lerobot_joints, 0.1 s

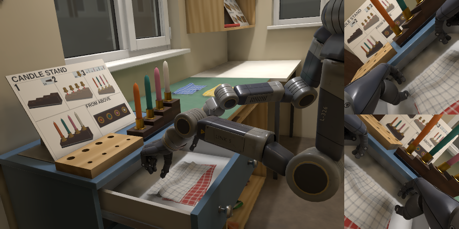R joints 31 30 -73 83 -2 -55 45, 561 -67 706, 17 2 -99, 98 10 17, 24, tips 15 27 125, 23 66 126, 6 66 125, -10 40 66, -21 39 60. L joints 29 18 -43 83 10 -50 3, 572 137 706, 17 -4 -98, -96 21 -17, 24, tips 15 -27 125, 23 -66 125, 6 -66 125, -10 -40 66, -22 -39 59. Torso joints 505. Base. Camera 165 812 1121, 43 -85 -29, -90 -43 -8
{"right_j1.pos": 30.6, "right_j2.pos": 30.2, "right_j3.pos": -73.0, "right_j4.pos": 82.9, "right_j5.pos": -2.1, "right_j6.pos": -55.4, "right_j7.pos": 44.5, "right_grip.pos": 25, "right_thumb_x.pos": 15.0, "right_thumb_y.pos": 27.5, "right_thumb_z.pos": 124.6, "right_index_x.pos": 23.3, "right_index_y.pos": 66.0, "right_index_z.pos": 125.7, "right_middle_x.pos": 6.2, "right_middle_y.pos": 66.4, "right_middle_z.pos": 125.0, "right_ring_x.pos": -9.8, "right_ring_y.pos": 40.2, "right_ring_z.pos": 66.4, "right_little_x.pos": -21.1, "right_little_y.pos": 38.7, "right_little_z.pos": 59.9, "left_j1.pos": 28.6, "left_j2.pos": 18.3, "left_j3.pos": -42.9, "left_j4.pos": 83.5, "left_j5.pos": 10.5, "left_j6.pos": -49.8, "left_j7.pos": 2.6, "left_grip.pos": 25, "left_thumb_x.pos": 14.8, "left_thumb_y.pos": -27.3, "left_thumb_z.pos": 124.7, "left_index_x.pos": 23.2, "left_index_y.pos": -65.9, "left_index_z.pos": 125.4, "left_middle_x.pos": 6.4, "left_middle_y.pos": -66.4, "left_middle_z.pos": 125.4, "left_ring_x.pos": -9.6, "left_ring_y.pos": -40.2, "left_ring_z.pos": 65.9, "left_little_x.pos": -21.6, "left_little_y.pos": -39.1, "left_little_z.pos": 59.1, "t1.pos": 505.0, "forward.pos": 0.0, "left.pos": 0.0, "turn_left.pos": 0.0}

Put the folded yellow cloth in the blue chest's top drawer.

{"right_j1.pos": 31.2, "right_j2.pos": 29.9, "right_j3.pos": -73.1, "right_j4.pos": 85.0, "right_j5.pos": -2.0, "right_j6.pos": -57.1, "right_j7.pos": 44.0, "right_grip.pos": 47, "right_thumb_x.pos": 14.9, "right_thumb_y.pos": 15.5, "right_thumb_z.pos": 124.6, "right_index_x.pos": 23.3, "right_index_y.pos": 78.0, "right_index_z.pos": 125.7, "right_middle_x.pos": 6.2, "right_middle_y.pos": 77.4, "right_middle_z.pos": 125.0, "right_ring_x.pos": -9.8, "right_ring_y.pos": 40.6, "right_ring_z.pos": 65.9, "right_little_x.pos": -21.7, "right_little_y.pos": 39.0, "right_little_z.pos": 59.3, "left_j1.pos": 29.0, "left_j2.pos": 17.8, "left_j3.pos": -42.8, "left_j4.pos": 85.6, "left_j5.pos": 10.3, "left_j6.pos": -51.6, "left_j7.pos": 2.3, "left_grip.pos": 47, "left_thumb_x.pos": 14.8, "left_thumb_y.pos": -15.3, "left_thumb_z.pos": 124.7, "left_index_x.pos": 23.2, "left_index_y.pos": -77.9, "left_index_z.pos": 125.4, "left_middle_x.pos": 6.4, "left_middle_y.pos": -77.4, "left_middle_z.pos": 125.4, "left_ring_x.pos": -9.7, "left_ring_y.pos": -40.1, "left_ring_z.pos": 65.8, "left_little_x.pos": -21.4, "left_little_y.pos": -39.1, "left_little_z.pos": 59.1, "t1.pos": 505.1, "forward.pos": 0.0, "left.pos": 0.1, "turn_left.pos": 0.0}
